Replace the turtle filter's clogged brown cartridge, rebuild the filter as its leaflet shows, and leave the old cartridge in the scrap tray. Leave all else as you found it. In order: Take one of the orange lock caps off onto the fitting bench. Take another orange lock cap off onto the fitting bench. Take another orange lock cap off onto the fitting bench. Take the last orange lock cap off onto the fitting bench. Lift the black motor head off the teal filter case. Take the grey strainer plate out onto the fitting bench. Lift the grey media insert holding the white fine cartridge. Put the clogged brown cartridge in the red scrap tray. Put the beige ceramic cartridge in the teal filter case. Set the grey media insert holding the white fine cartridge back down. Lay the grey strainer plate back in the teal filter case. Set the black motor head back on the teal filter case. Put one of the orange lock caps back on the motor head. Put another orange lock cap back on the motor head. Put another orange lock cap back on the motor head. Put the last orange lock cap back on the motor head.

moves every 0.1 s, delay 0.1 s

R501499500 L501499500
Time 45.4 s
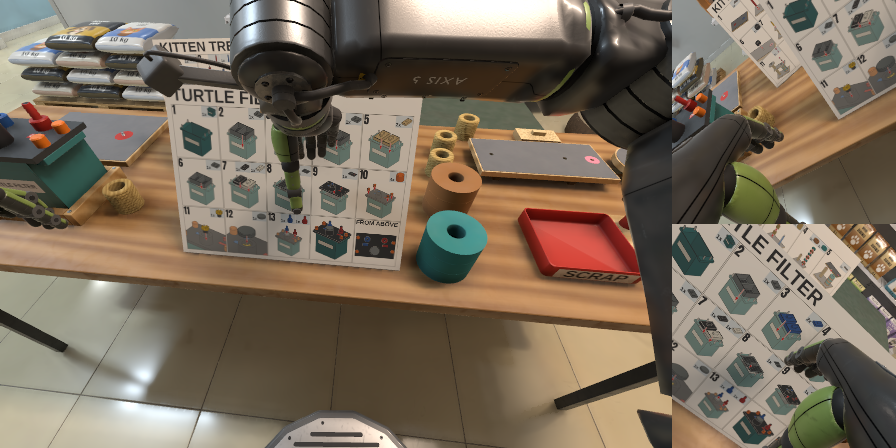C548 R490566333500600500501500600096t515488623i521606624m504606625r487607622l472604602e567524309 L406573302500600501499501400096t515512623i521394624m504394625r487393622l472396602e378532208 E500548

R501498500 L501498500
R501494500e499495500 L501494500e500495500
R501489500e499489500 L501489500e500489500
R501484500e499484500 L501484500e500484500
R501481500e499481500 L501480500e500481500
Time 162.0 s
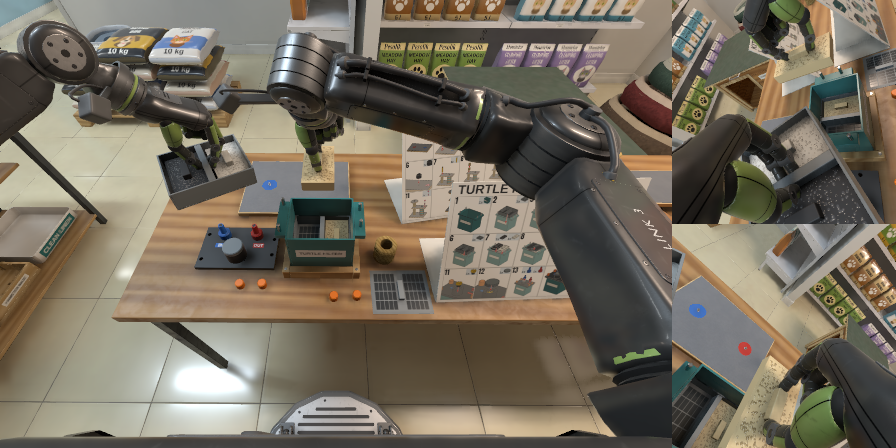C552 R494589359510599500500500600020t515523624i515569625m506545564r490542557l478542551e565554316 L441589356500600500414500450007t515465624i524443625m507443625r490457556l478458551e385558283 E500552

Rt502507499r500501499 B497508500
B499504500
hold
hold
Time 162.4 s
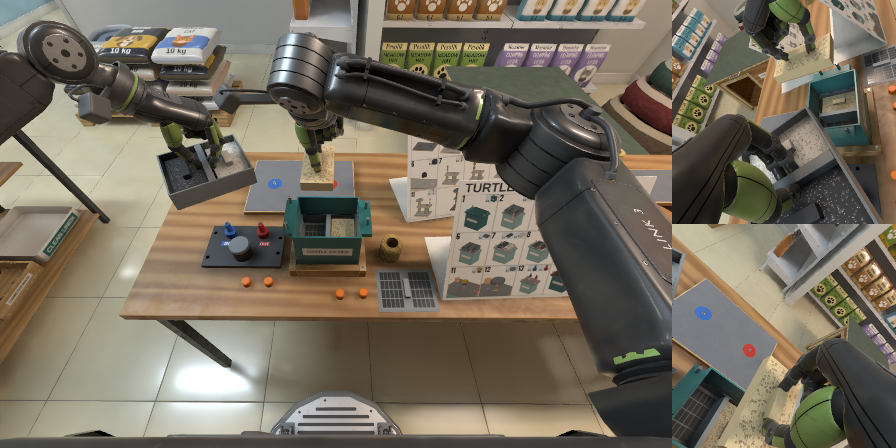C552 R494589359510599500500500600020t516523624i515569625m506545564r490543556l478542551e564554316 L441589356500600500414500450007t515465624i524443625m507443625r490457556l478458551e384558282 E500552

hold
Rt499508499
Lt502481494i498509496
hold
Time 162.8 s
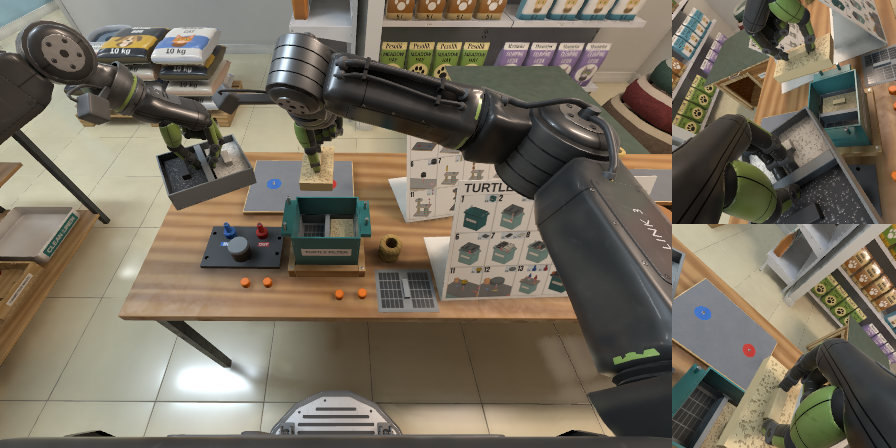C552 R494589359510599500500500600020t516523624i515569625m506545564r490543556l478542551e563554315 L440589355500600500414500450007t515465624i524443625m507443625r490457556l478458551e383558282 E500552

hold
hold
R500504499
R499510499
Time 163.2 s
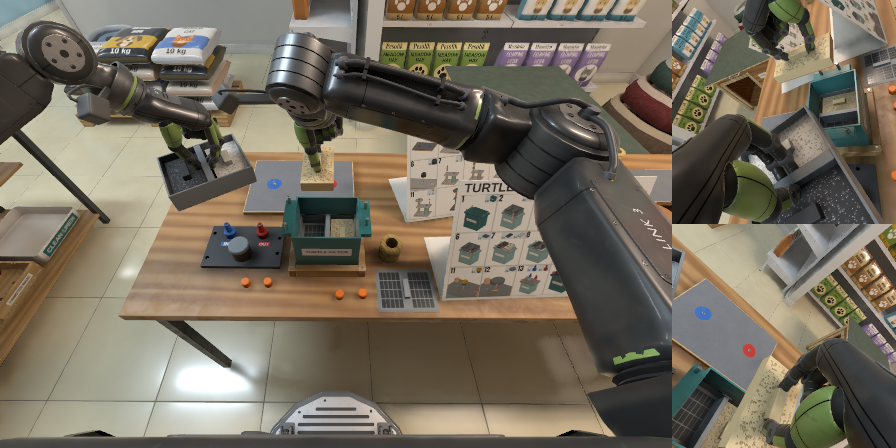C552 R494590359510599500500500600019t515523624i515569625m506545564r490543556l478542551e563554316 L440589355500600500414500450007t515465624i524443625m507443625r490457556l478458551e383558282 E500552

R497516499
R496520500
R495525500
R495528500
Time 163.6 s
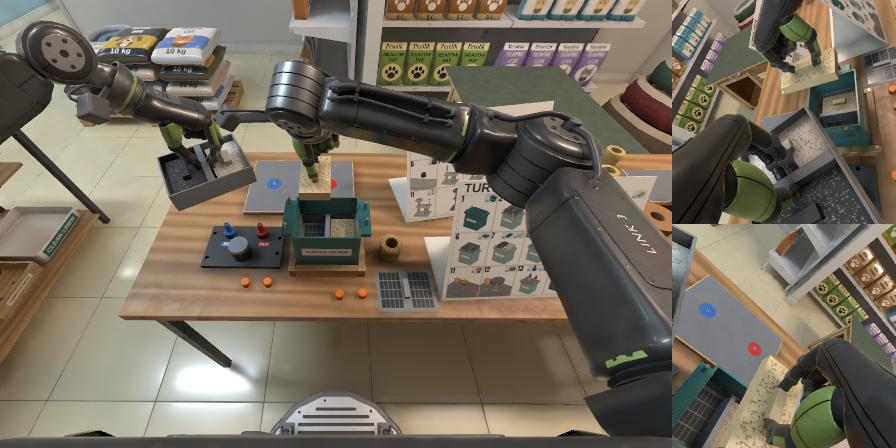C552 R492599359510599500500500600019t515523624i515569625m506545564r490543556l478542551e561559315 L440589355500600500414500450007t515465624i524443625m507443625r490457556l478458551e383558282 E500552

R494529500501501500500
R495528500
R495524500e492510499
R497519500
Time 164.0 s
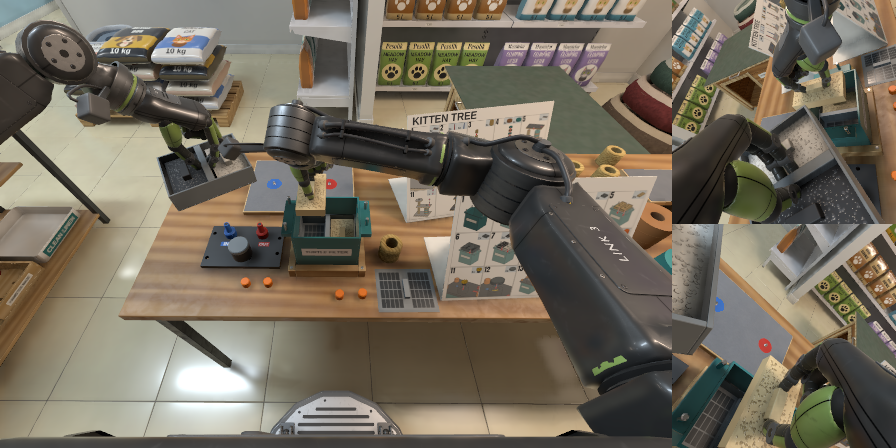C552 R489610360511599500501500600019t515523624i515569625m506545564r490543556l478542551e559565315 L440589355500600500414500450007t515465624i524443625m507443625r490457556l478458551e383558282 E500552

R498514500
R499510499
R500504499500500501500
hold
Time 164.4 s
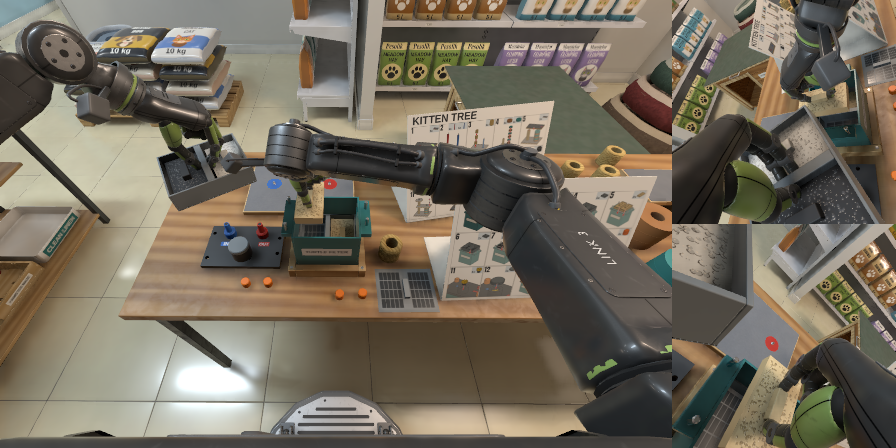C552 R488617360510599500501500600019t515523624i515569625m506545564r490543556l478542551e558568314 L440589355500600500414500450007t515465624i524443625m507443625r490457556l478458551e383558282 E500552

R501498499
hold
hold
hold
R501505499
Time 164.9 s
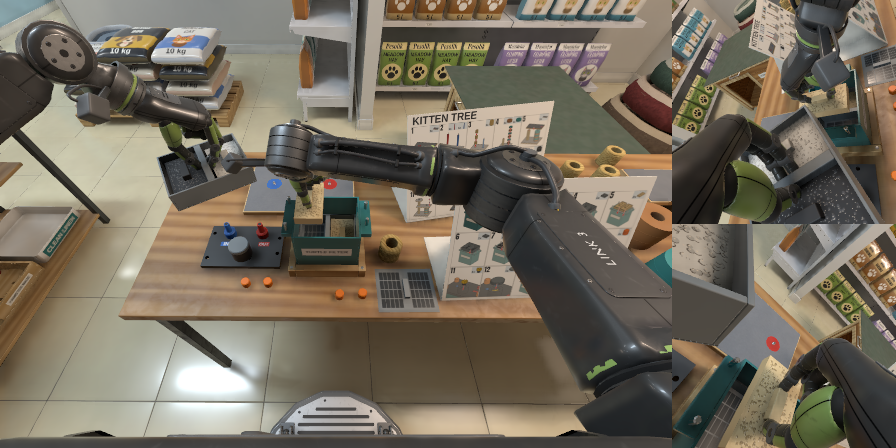C552 R488617360510599500501500600019t515523624i515569625m506545564r490543556l478542551e558568314 L440589355500600500414500450007t515465624i524443625m507443625r490457556l478458551e383558282 E500552

R501511499
R501514499499500500500
R500513500
R500512499
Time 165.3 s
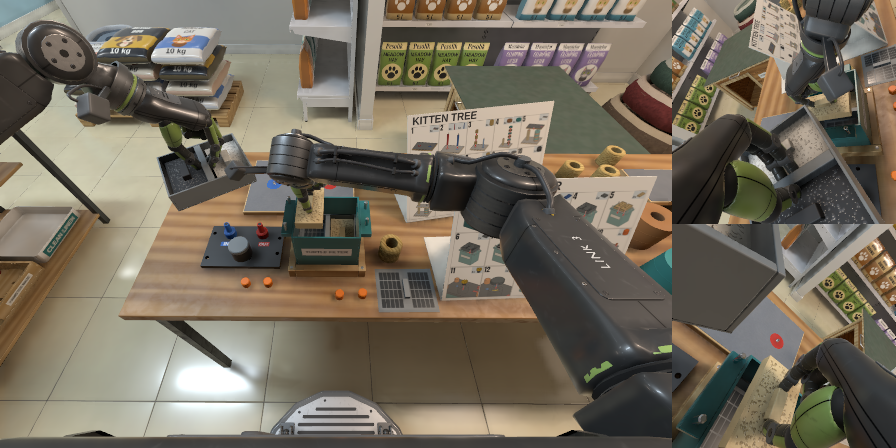C552 R488622360510599499501501600019t515523624i515569625m506545564r490543556l478542551e557571314 L440589355500600500414500450007t515465624i524443625m507443625r490457556l478458551e383558282 E500552

R501509499
R501507499
R501507498
R501510498
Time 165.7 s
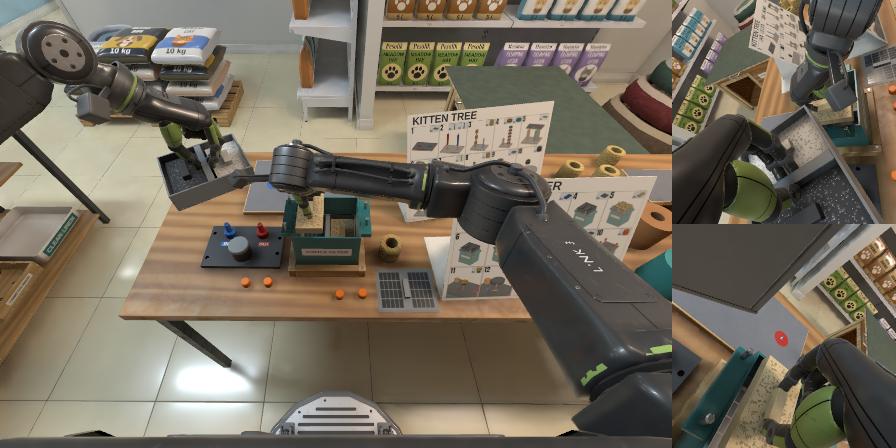C552 R488627360510599499501501600019t515523624i515569625m506545564r490543556l478542551e557574313 L440589355500600500414500450007t515465624i524443625m507443625r490457556l478458551e383558282 E500552

R501512499
R501516499
R501520499e497509497
R501520499e497508497
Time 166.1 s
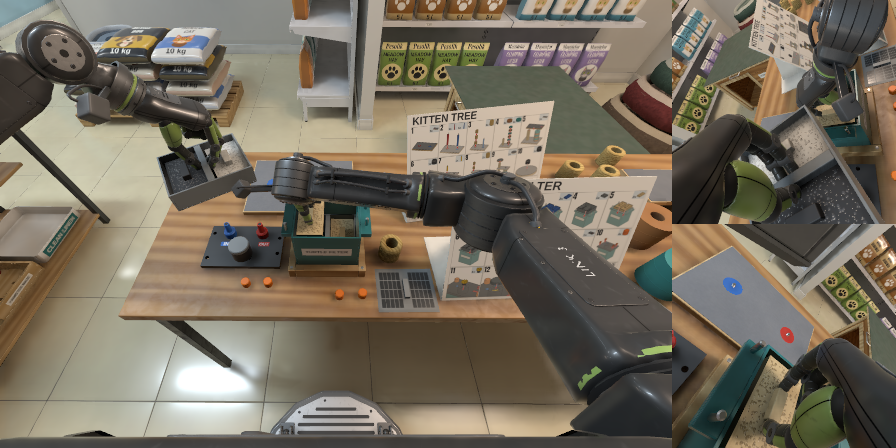C552 R488633360510599499501501600019t515523624i515569625m506545564r490543556l478542551e556576312 L440589355500600500414500450007t515465624i524443625m507443625r490457556l478458551e383558282 E500552

R502517499e497507498
R501514498
R501511498
R501508499
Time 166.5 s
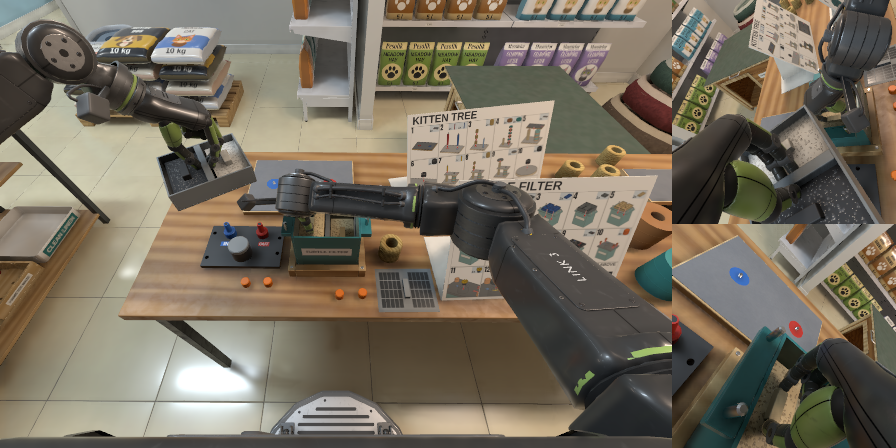C552 R488641360510599499501501600019t515523624i515569625m506545564r490543556l478542551e555579311 L440589355500600500414500450007t515465624i524443625m507443625r490457556l478458551e383558282 E500552

R501508500
R501509499
R501510498
R501509499 Lt501480493i499508497m499509496
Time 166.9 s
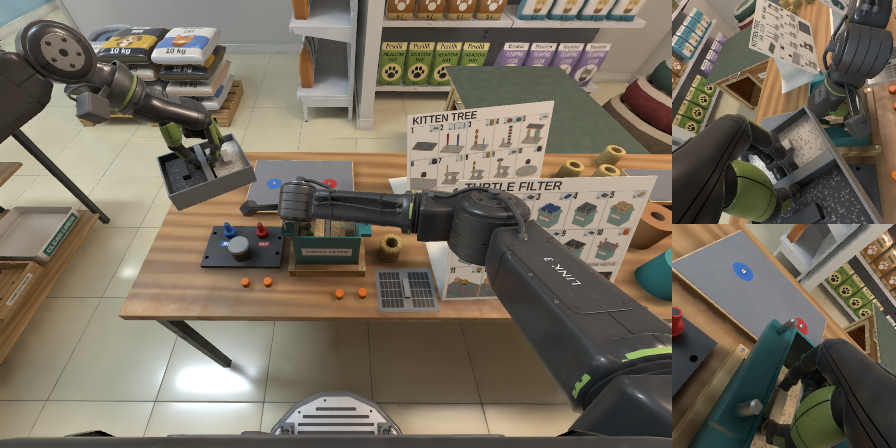C552 R488646360510599499501501600019t515523624i515569625m506545564r490543556l478542551e555582310 L440589355500600500414500450007t515465624i524443625m507443625r490457556l478458551e383558282 E500552

R501509499
R501509499
R501508499
R501503499
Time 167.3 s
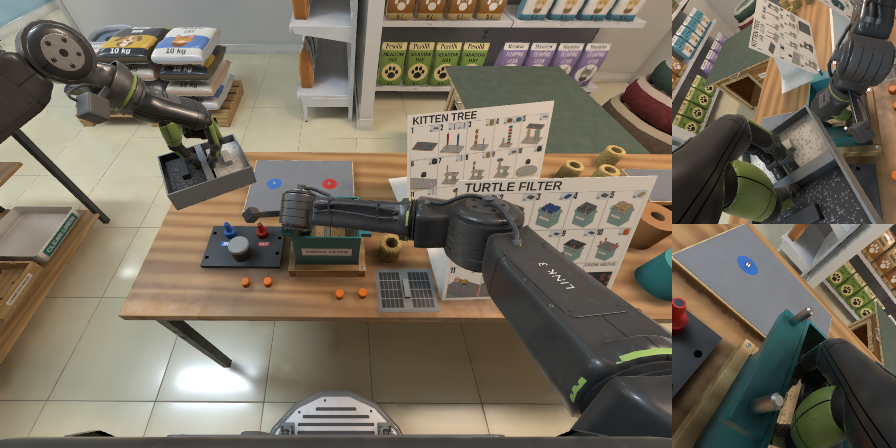C552 R488650361510599499501501600019t515523624i515569625m506545564r490543556l478542551e554585309 L440589355500600500414500450007t515465624i524443625m507443626r490457556l478458551e383558282 E500552

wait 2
Rt500506499i500494499
R501498499t500502500i500498500
Rt500499500i500501500
Rt500497500i500503500
Rt500495500i500505500
Rt500494500i500507500m500499505r500499502l500499501
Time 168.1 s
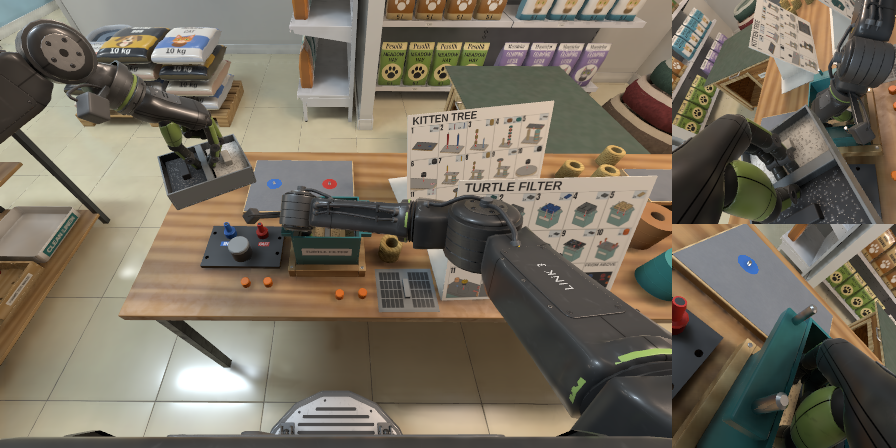C552 R488650361510599499501501600024t515520625i515573625m506545564r490543556l478542551e554585309 L440589355500600500414500450007t515465624i524443625m507443626r490457556l478458551e383558282 E500552

Rt500496500i500505500m500500506r500498507l500498505
Rm500500506r500498506l500499504
Rm500500505r500499503l500499503
Rm500499504r500500502l500500502
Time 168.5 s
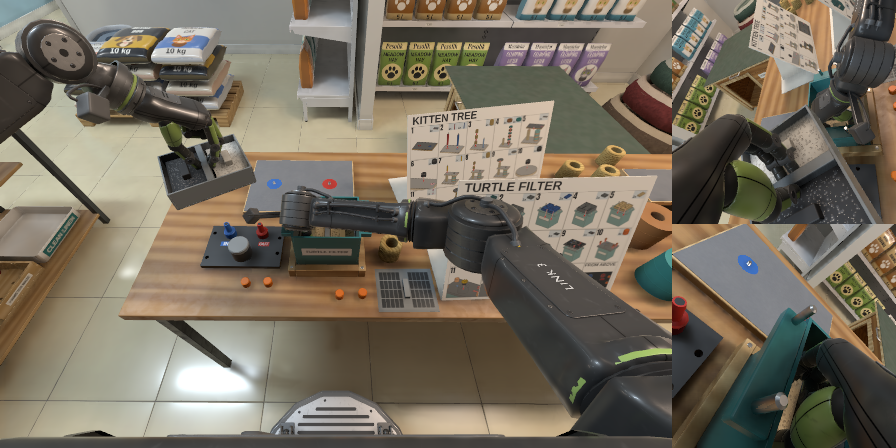C552 R488650361510599499501501600030t515516625i515578626m506545570r490541562l478540555e554585309 L440589355500600500414500450007t515465624i524443625m507443626r490457556l478458551e383558282 E500552

Rm500499503r500500502
hold
Rm500500501r500500502l501500502
Rr500500502 L503498498t503481493
hold
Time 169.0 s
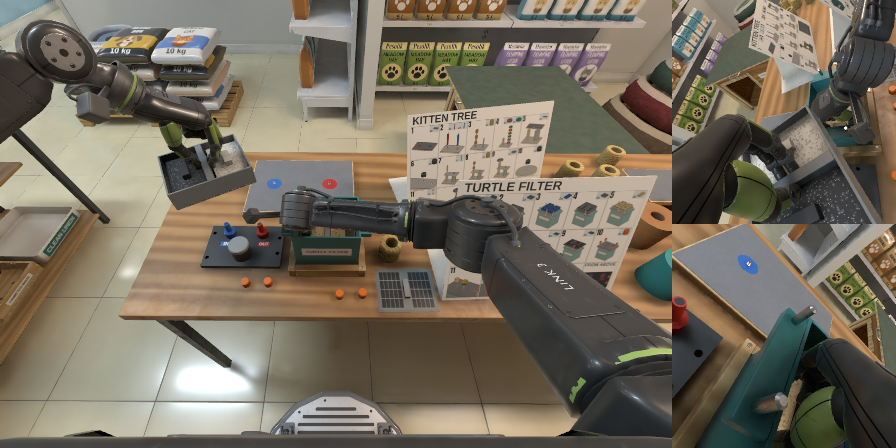C552 R488650361510599499501501600030t515516625i515578626m506543574r490541565l478540558e554585309 L440589355500600500414500450007t515465624i524443625m507443626r490457556l478458551e383558282 E500552

Rl500500501
Rl500499501
hold
R501495499t500490500i500510500 L501497499
R501487499t500478500i500522500
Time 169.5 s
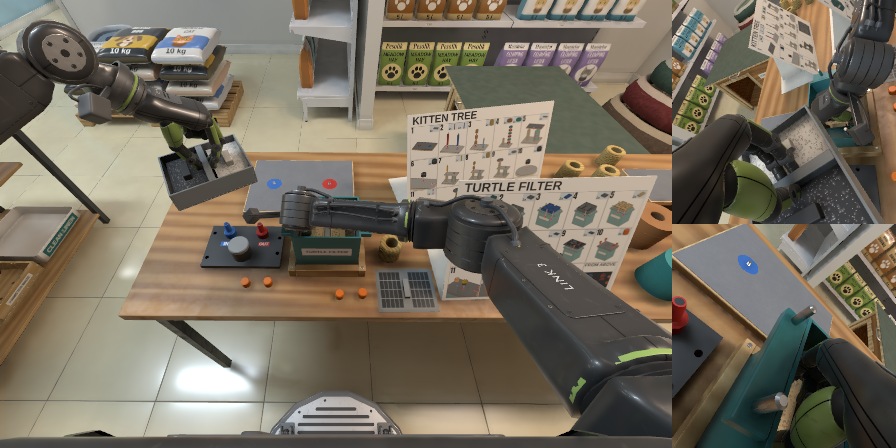C552 R488650361510599499501501600030t515516625i515578626m506544574r490541566l479539559e554585309 L441589355500600500414500450007t516465624i524443625m507443626r490457556l478458551e383558282 E500552

R502475499t500473498i500526498e503486505
R502461499e503479508
R501451499i501507498e504476508
R500445499i500508497e503474508
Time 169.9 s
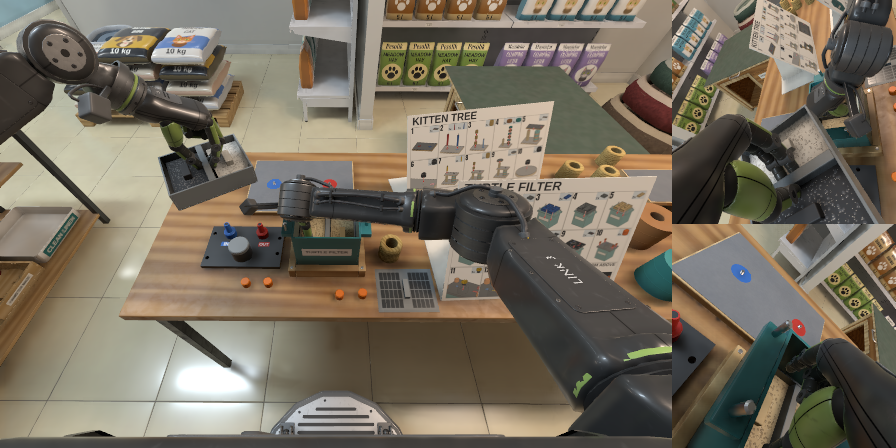C552 R488638360510599499501501600063t515494624i515599626m506544574r490541566l479539559e556577312 L441589355500600500414500450007t516465624i524443625m507443626r490457556l478458551e383558282 E500552

R504442497t500492498i500509497e506473507 L505500499500501500500
R512444494t500496499e512473506 L513503499500503500500
R524456490i500501500 L524508500500506500500
R540475484500500502500t500501501i500498501 L535514502500509500500
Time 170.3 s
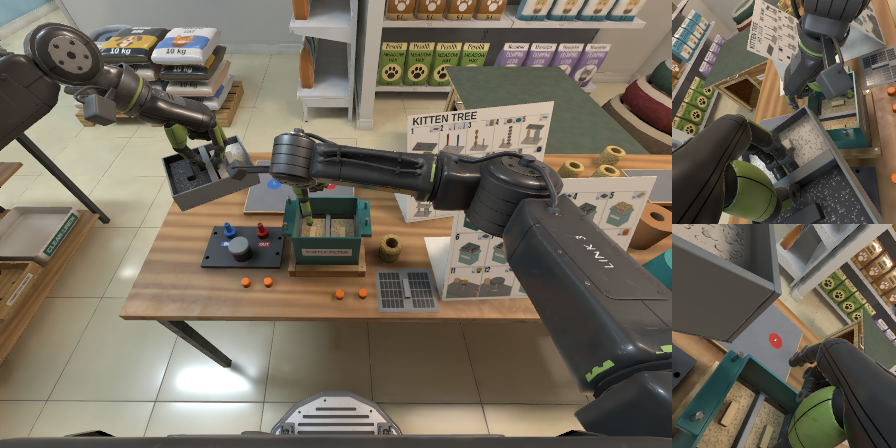C552 R491615359510600500501500600074t515486622i515608623m506544574r490541566l479539559e563566315 L444590356500600500412500452007t516465624i524443625m507443626r490457556l478458551e386559285 E500552

R550493480 L543517503500512500500
R554506478499500502500 L547519503500513500500
R553512478499501502500e553507482 L547520503500513500500
R552515478499501502500e554507477 L546520502500513500500
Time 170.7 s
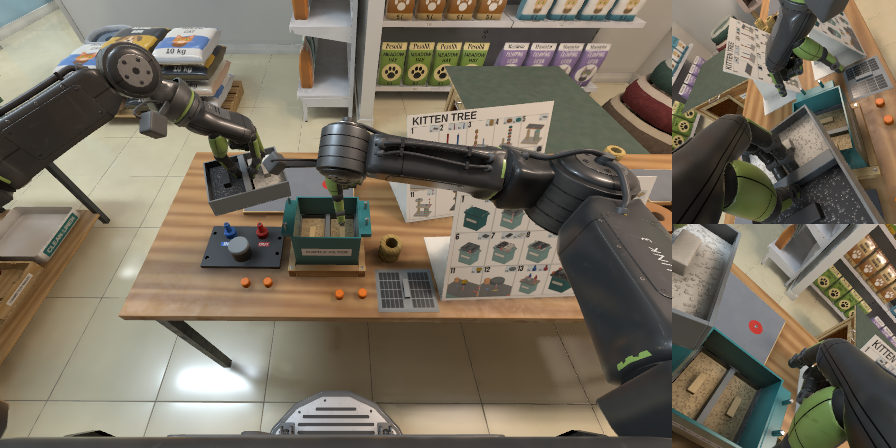C552 R511613351507600500501500600072t515488623i515606624m506544574r490541566l479539559e585568309 L462599357500600499405500468007t516465624i524443625m507443626r490457556l478458551e395564295 E500552

R551515478500500502500e551505473 L546519502501513500500
R552515477 L547520503501513500500
R552514478500500502500 L546520502500513500500e539508522
R552514478 L544518502500512500500
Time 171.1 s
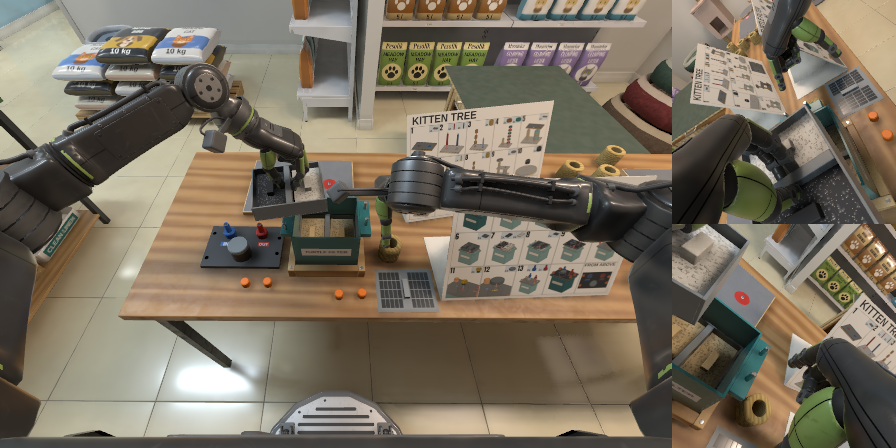C552 R530618343505600500501500600072t515488623i515606624m506544574r490541566l479539559e602570300 L479607359500600500401500485007t516465624i524443625m507443626r490457556l478458551e406567303 E500552

R551515478499500502500 L537514502501510500500
R549518479500500502500 L526510501500508499500
R544524481500500502500 L515505500500505499500
R534532485
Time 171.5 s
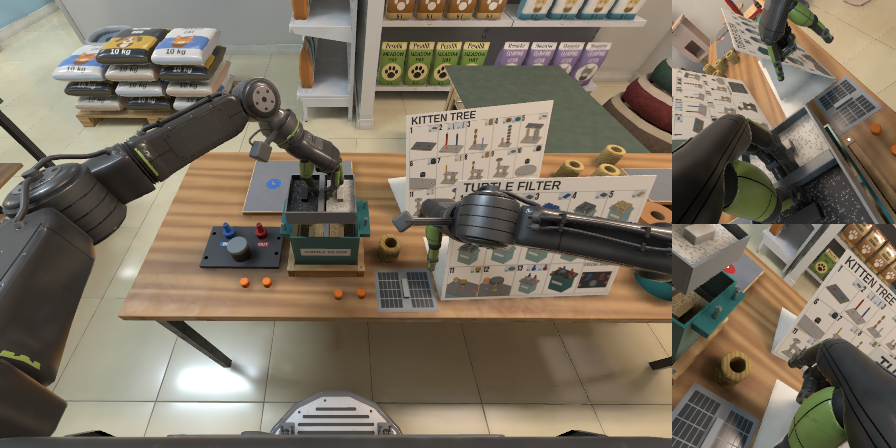C552 R551625334501600500501500600072t515488623i515606624m506544574r490541566l479539559e621570280 L494614361500600499400500501007t516465624i524443625m507443626r490457556l478458551e420570309 E500552

R522535489500500501500e509503479 L500499499
R510529494e503503492
R503519498e499505499
R500508499
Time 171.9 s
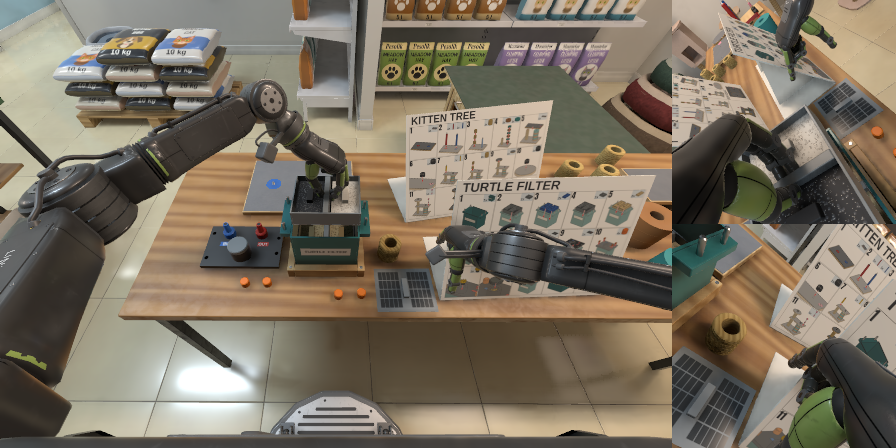C552 R562639330500600500501500600072t515488623i515606624m506544574r490541566l479539559e627571269 L496615361500600499400500502007t516465624i524443625m507443626r490457556l478458551e422571310 E500552

hold
hold
hold
hold
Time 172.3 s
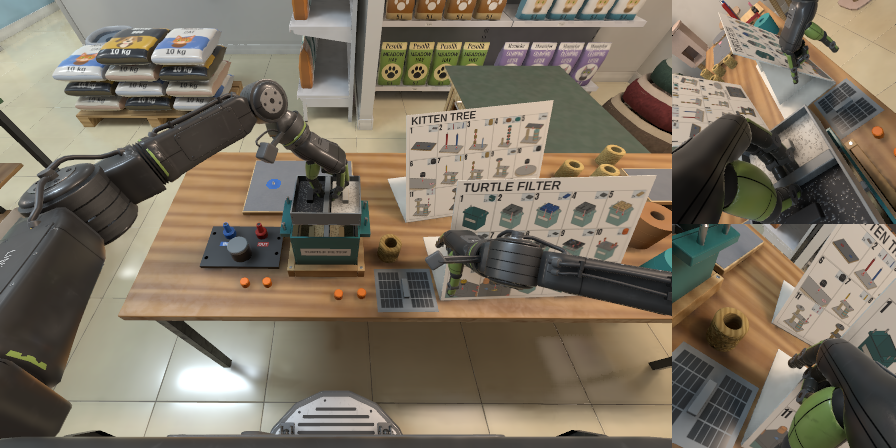C552 R563642330500600500501500600072t515488623i515606624m506544574r490541566l479539559e627572269 L496615361500600499400500502007t516465624i524443625m507443626r490457556l478458551e422571310 E500552

hold
R497498500 L497499500
L496499499
L497498499
R498499499
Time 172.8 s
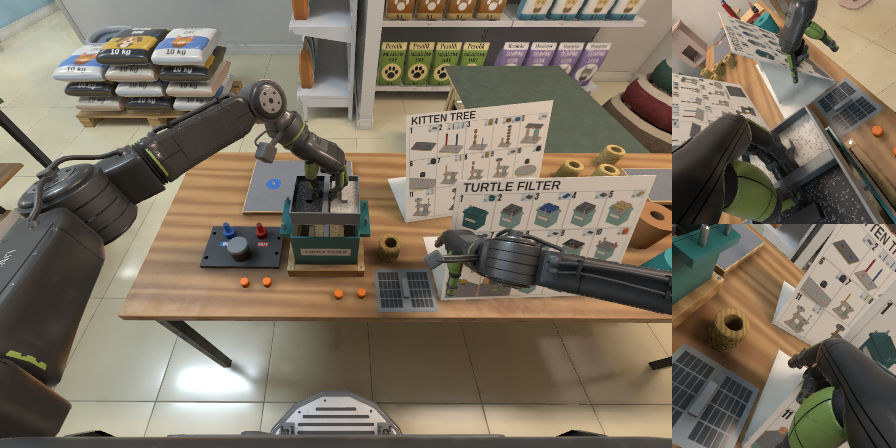C552 R562641330500600500501500600072t515488623i515606624m506544574r490541566l479539559e627572269 L496615361500600499400500502007t516465624i524443625m507443626r490457556l478458551e421571309 E500552

hold
R499499499
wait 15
R500499499
R505499501 Lt502480492
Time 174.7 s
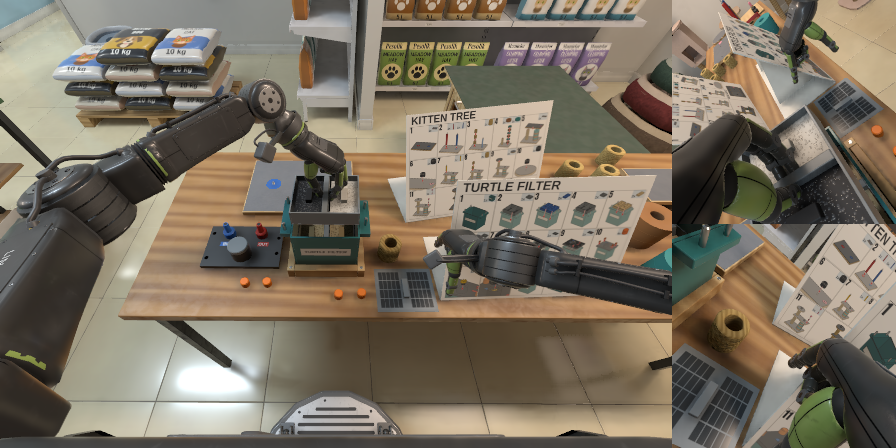C552 R562641330500600500501500600072t515488623i515606624m506544574r490541566l479539559e627572269 L496615361500600499400500502007t516465624i524443625m507443626r490457556l478458551e422571310 E500552

R510499502
R513499503
R514499502
R514499502
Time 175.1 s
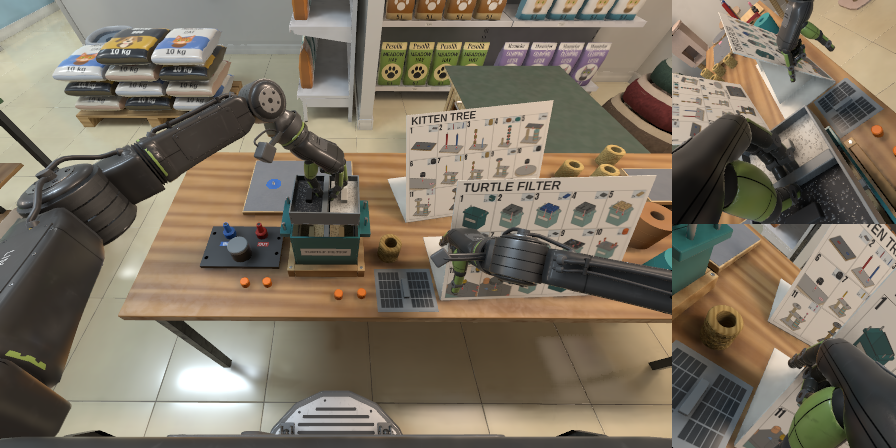C552 R566642331500600500501500600072t515488623i515606624m506544574r490541566l479539559e628571267 L496615361500600499400500502007t516465624i525443625m507443626r490457556l478458551e422571310 E500552

R514499502
R515498502
R515498501
R514499501
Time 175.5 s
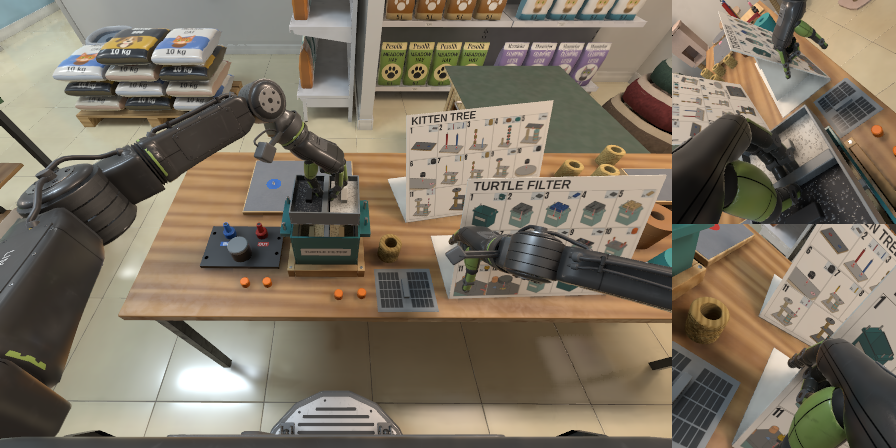C552 R573642332500600500501500600072t515488623i515605624m506544574r490541566l479539559e630568262 L496615361500600499400500502007t516465624i525443625m507443626r490457556l478458551e422571310 E500552

R514499501
R514499501
R514499501
R513499501
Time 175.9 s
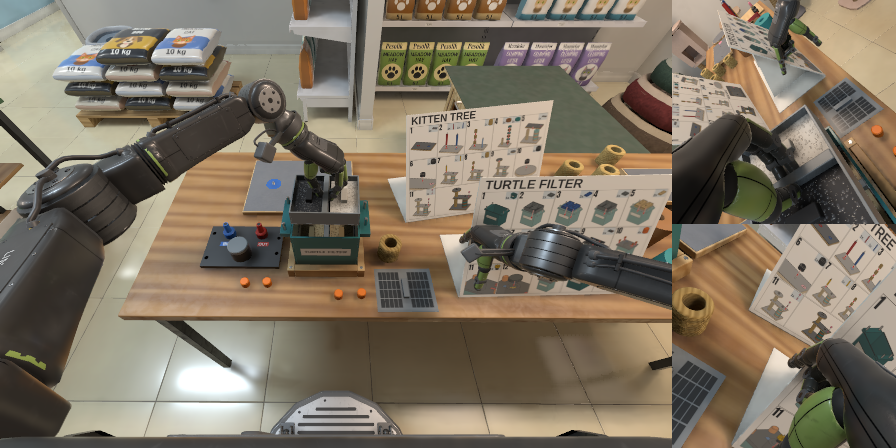C552 R578642333500600500501500600072t515488623i515605624m506544574r490541566l479539559e631566260 L496615361500600499400500502007t516465624i525443625m507443626r490457556l478458551e422571310 E500552

R511498501
R503498499
R494498496
R489498495 Li497509496
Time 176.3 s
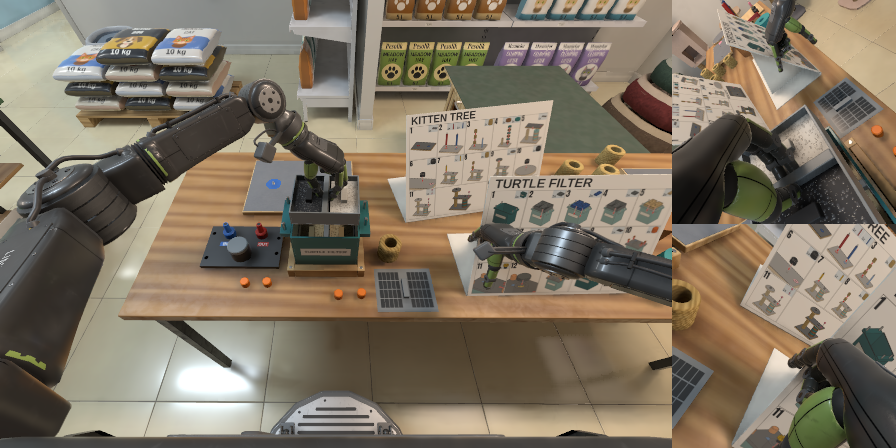C552 R583641334500600500501500600072t515488623i515606624m506544574r490541566l479539559e632565257 L496615361500600499400500502007t516465624i525443625m507443626r490457556l478458551e421571310 E500552

R489497495
R493498496
hold
R499499499
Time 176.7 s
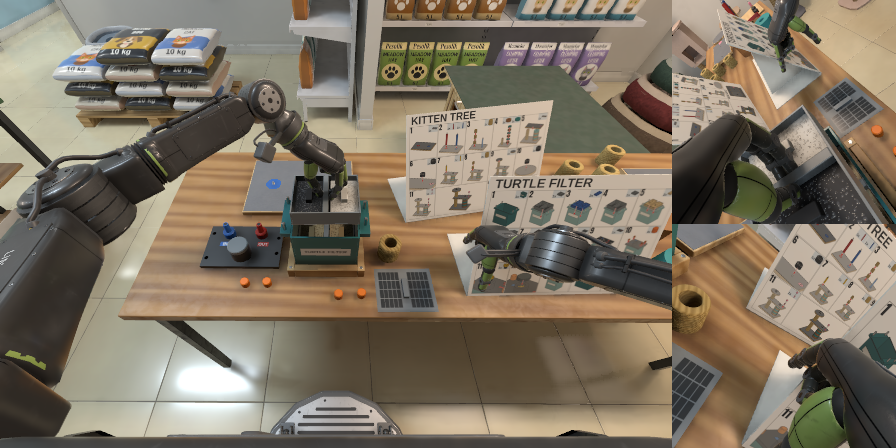C552 R579641332500600500501500600072t515488623i515605624m506544574r490541566l479539559e632566258 L496615361500600499400500502007t516464624i523442625m507443626r490457556l478458551e422571310 E500552

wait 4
Lt501481493m499510495
hold
hold
hold
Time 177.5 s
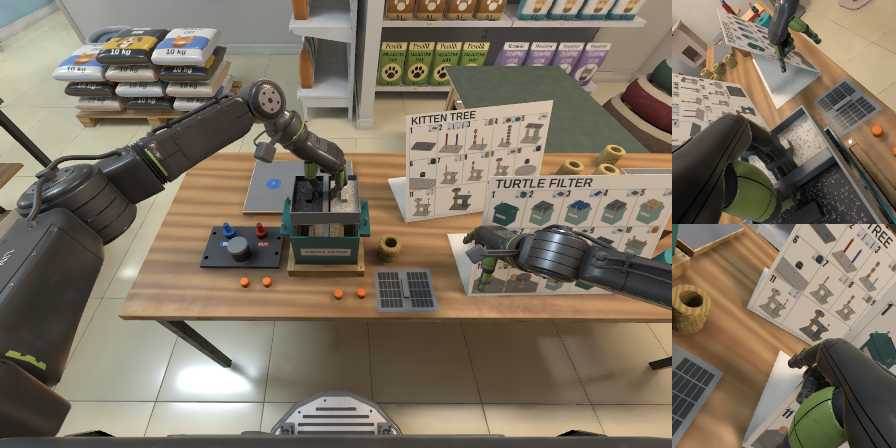C552 R579641332500600500501500600072t515488623i515605624m506544574r490541566l479539559e632566258 L496615361500600499400500502007t515465624i523443625m507443626r490457556l478458551e421571310 E500552

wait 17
Lt500481493i499509497
hold
hold
hold
hold
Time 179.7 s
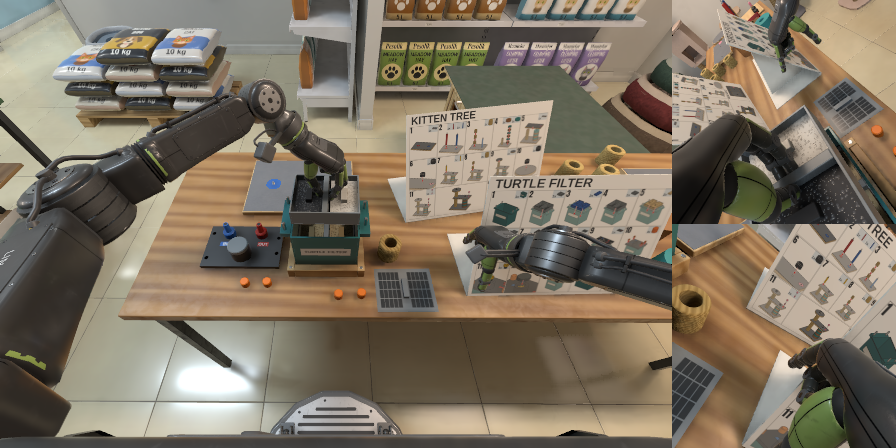C552 R579641332500600500501500600072t515488623i515605624m506544574r490541566l479539559e632566258 L496615361500600499400500502007t515465624i524443625m507443626r490457556l478458551e421571310 E500552

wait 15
R496499499500497500500
R493501499500493500500
R490502498500489500500
R489503498500485500500
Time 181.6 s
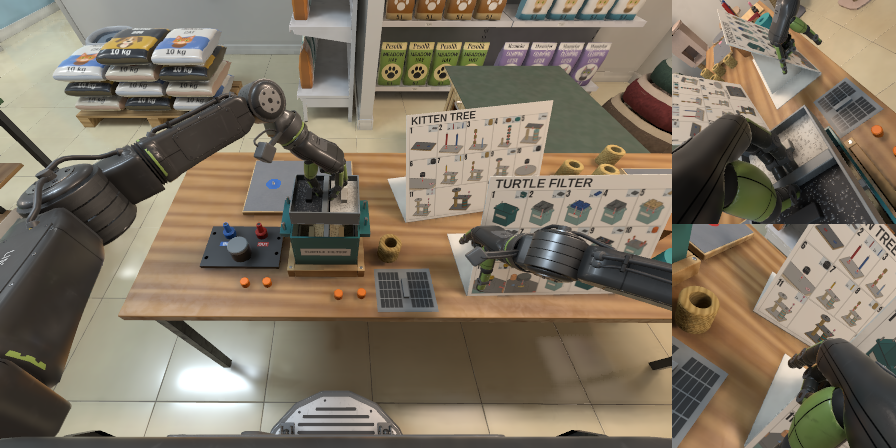C552 R577642332500600500492500600072t515488623i515605624m506544574r490541566l479539559e632566259 L496615361500600499400500502007t515465624i524443625m507443626r490457556l478458551e421571310 E500552

R487504498500483500500
R486504498500482500500
R486504498501482500500
R486504498501482500500e497498509
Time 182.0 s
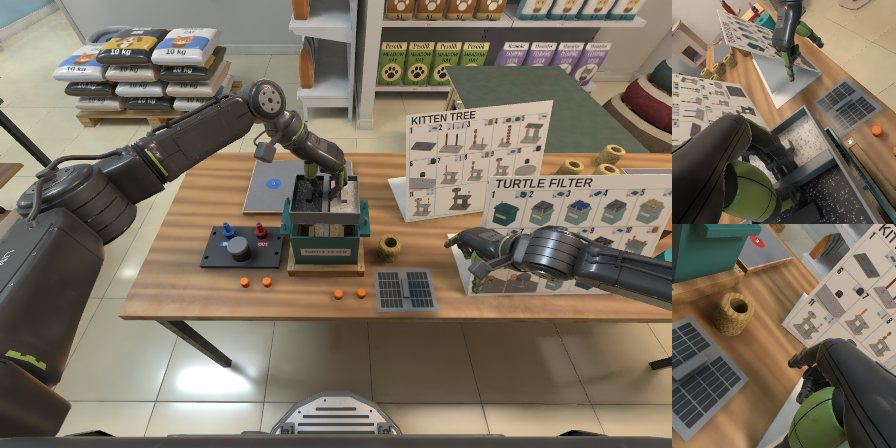C552 R572644332500600500466500594072t515488623i515605624m506544574r490541566l479539559e631567260 L496615361500600499400500502007t515465624i524443625m507443626r490457556l478458551e421571310 E500552

R485504498500482500500
R486504498500482500500
R486505497500482500500
R486504498500482500500
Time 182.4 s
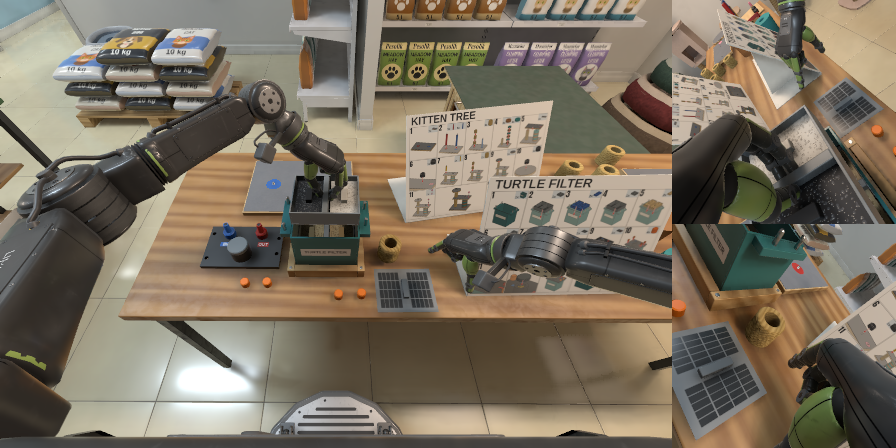C552 R566647331500600500442500582072t515488623i515605624m506544574r490541566l479539559e630566265 L496615361500600499400500502007t515465624i524443625m507443626r490457556l478458551e422571310 E500552

R486504498500482500500
R485504498500482500500
R486504498500482500500
R486504498500482500500
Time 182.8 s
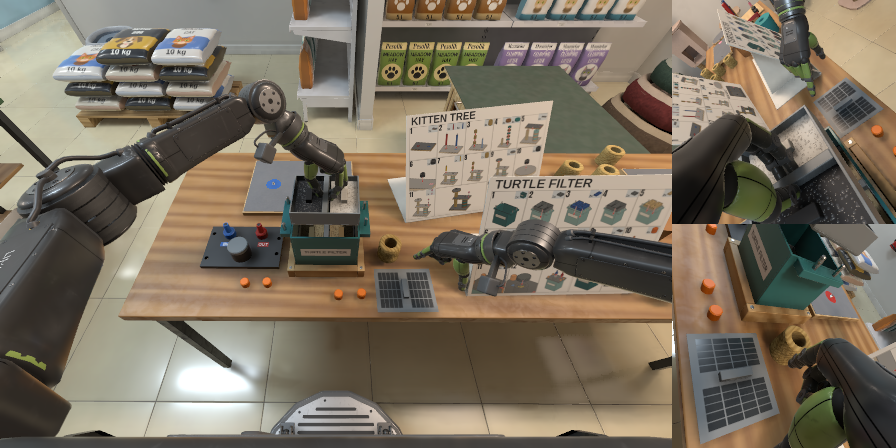C552 R560649331500600500423501564072t515488623i515605624m506544574r490541566l479539559e627566270 L496615361500600499400500502007t515465624i524443625m507443626r490457556l478458551e422571310 E500552

R486504498500482500500
R486504498500481500500
R485504498500481500500
R485504497500482500500e490506515
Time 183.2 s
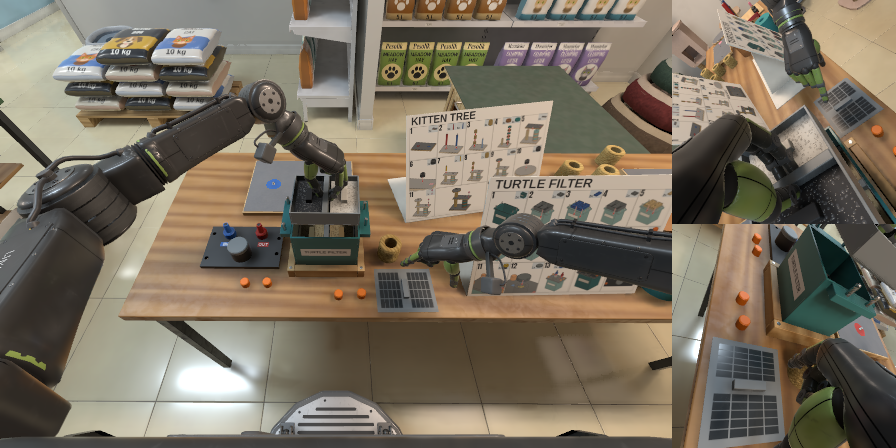C552 R555651331500600500410501543072t515488623i515605624m506544574r490541566l479539559e625567275 L496615361500600499400500502007t515465624i524443625m507443626r490457556l478458551e422571309 E500552

R486504497500482500500e489507515
R486504498501482500500e488508515
R486504498500483501500
R487503499500484501500
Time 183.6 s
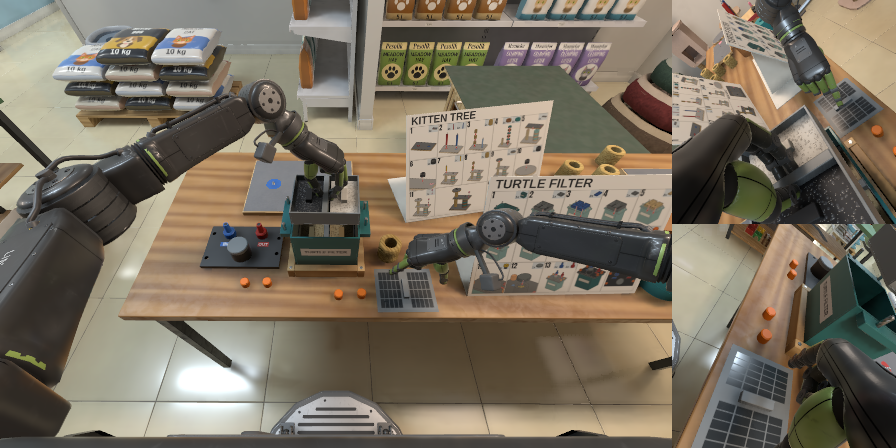C552 R549654330500600500402500518072t515488623i515605624m506544574r490541566l479539559e620570281 L496615361500600499400500502007t515465624i524443625m507443626r490457556l478458551e422571309 E500552

R490502498500487500500
R493501498500492500500
R497500499500496500500
hold
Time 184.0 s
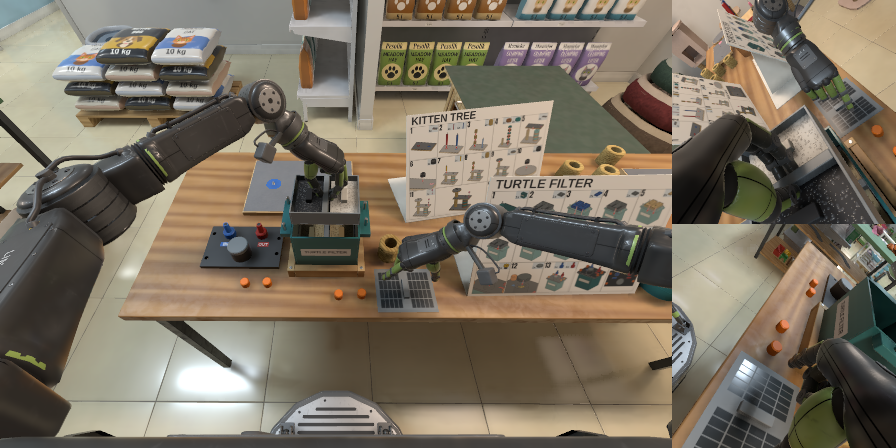C552 R546655330500600499400500502072t515488623i515605624m506544574r490541566l479539559e616573285 L496615361500600499400500502007t515465624i524443625m507443626r490457556l478458551e422571309 E500552

hold
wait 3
Lt502481493m499511495
Ri502500500m499500508
Ri505500500m499507528
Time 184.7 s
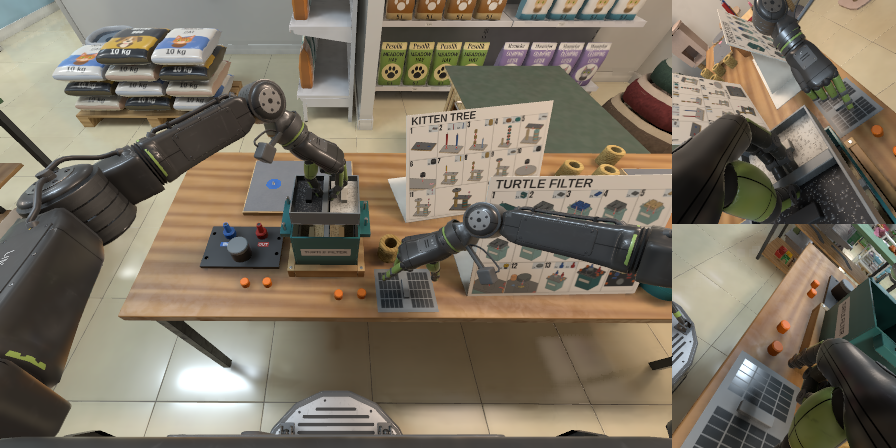C552 R546655330500600499400500502072t515488623i515605624m506544574r490541566l479539559e616573285 L496615361500600499400500502007t515465624i524443625m506443626r490457556l478458551e422571309 E500552

Ri507501500m499533546
Ri507501500m501557541
Ri502500500m502549522
Ri502500500m500533504
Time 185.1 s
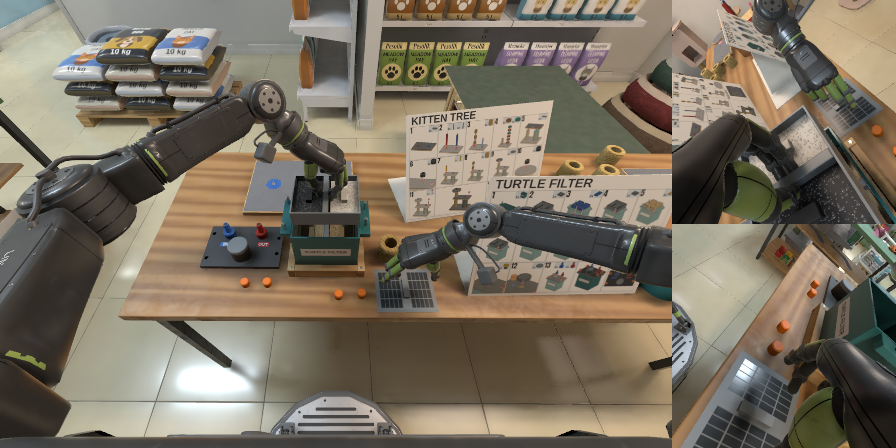C552 R546655330500600499400500502096t515488623i523606624m506592626r490541566l479539559e616573285 L496615361500600499400500502007t515465624i524443625m506443626r490457556l478458551e422571309 E500552

Rm500514499
Rm500507500
hold
hold
R499500499t500511502i500492502m500494500 L499507498501499501500
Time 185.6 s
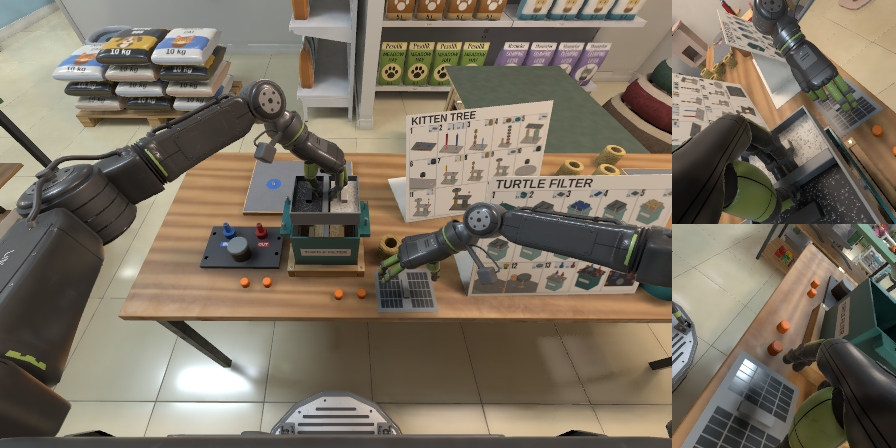C552 R546655330500600499400500502096t515488623i524606624m506606625r490541566l479539559e616573285 L496615361500600499400500502007t515465624i524443625m506443626r490457556l478458551e422571309 E500552

R499502499t500518502i500483502m500488500 L499515498
R499503499t500517501m500488500 L498517498501499501500
R499502499t500512500i500489500m500488500 L499514499502499501500
R499502499t500513500i500491500m500488500 L499512498
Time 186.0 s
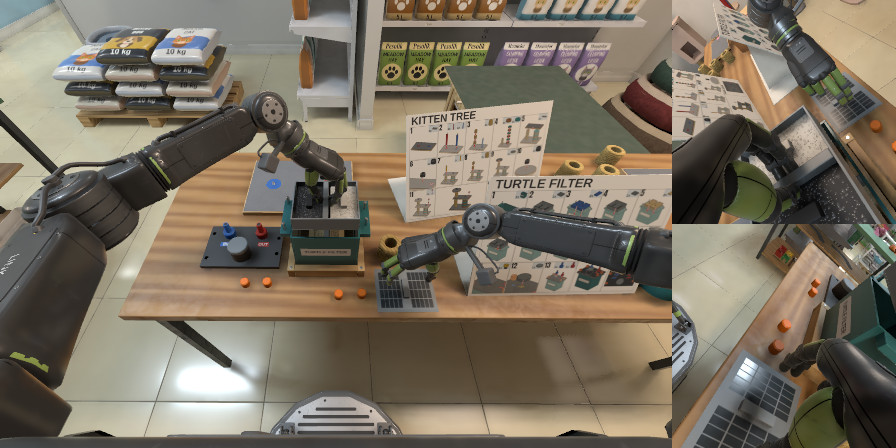C552 R546656330500600499400500502076t515503625i524591626m506596625r490541566l479539559e616574285 L495621361499600500400499501007t515465624i524443625m506443626r490457556l478458551e421573309 E500552

R499502498t500516500i500490500m500488500 L499509498
R500502498t500515500i500490500m500488500 L499507499
R500502499501499500500t500510500i500489500m500488500 L499508499
R499502500t500503500i500487500m500488500 L499512499
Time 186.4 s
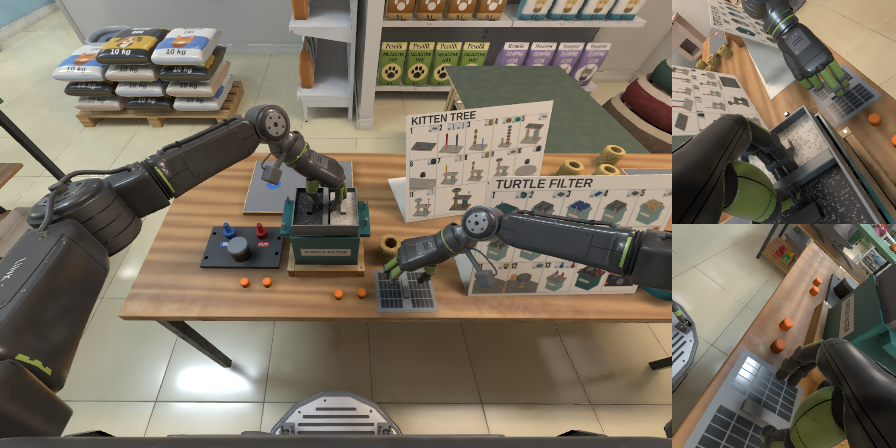C552 R546658330500600499400500502046t515520624i524580626m506581625r490541566l479539559e616575285 L495626361498600502400498500007t515465624i524443625m506443626r490457556l478458551e422576308 E500552

R499502499t500502500i500493500m500493500 L499517500500499500500e503506499
R500502499t500502500i500495500m500495500 L500518500e504507499
R500502499i500497499m500499499 L500517499e505508499
R499502499t501508498i499494498m500496498r500500498l500501499 L499515498e505508499
